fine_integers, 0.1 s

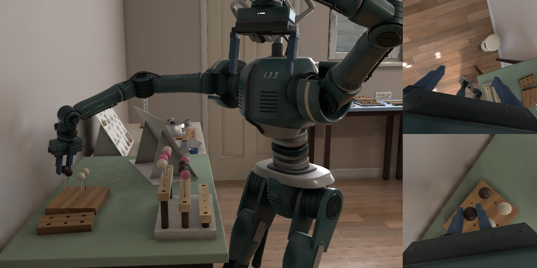R 578 -509 120, 7 -27 -96, -97 -25 0, 28. L 451 352 508, 20 8 -98, 42 -91 1, 110. Base. Camera 1102 1010 567, -59 -78 -21, -80 60 -2
57799,-50851,12000,23325,-18061,3300,2839,45143,35157,50781,-30125,-6692,-3275,11000,0,0,0

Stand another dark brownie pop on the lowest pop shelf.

57655,-50083,15799,23320,-18050,3296,2653,45133,35172,50791,-30127,-6691,-3277,11000,-22,2,-1
